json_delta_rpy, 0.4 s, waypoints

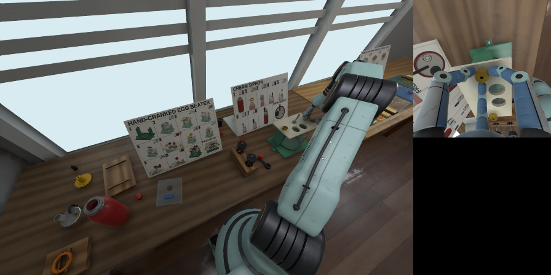R 317 -576 156, 5 2 -100, -73 69 -2, 29, tips 0 -23 146, 20 11 146, -19 11 146. Base. Head -25 50. Camera 38 178 666, 58 -27 -76, -42 -91 0

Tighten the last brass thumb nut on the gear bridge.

{"arm": {"position": {"x": -0.2, "y": 0.6, "z": 1.3}, "rotation": {"roll": -0.5, "pitch": 2.3, "yaw": 50.6}, "grip": 0.23, "thumb": {"thumb_x": 0.0, "thumb_y": -1.5, "thumb_z": 0.0}, "index": {"index_x": 1.0, "index_y": 1.0, "index_z": 1.0}, "middle": {"middle_x": -2.0, "middle_y": 1.0, "middle_z": 1.0}}, "base": {"forward": 0.0, "left": -0.5, "turn_left": 0.0}, "head": {"pan": 0.9, "tilt": 0.6}}
